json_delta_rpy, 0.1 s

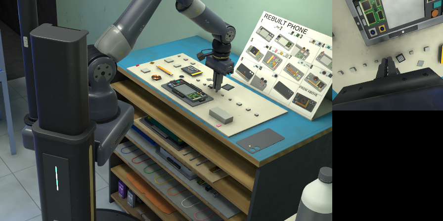R 431 -343 34, 0 0 -100, 58 81 0, 5. Base. Camera -1205 -588 879, 83 23 -51, 29 -95 6

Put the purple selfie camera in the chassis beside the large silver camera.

{"arm": {"position": {"x": -10.8, "y": 4.2, "z": 6.1}, "grip": 0.06}}
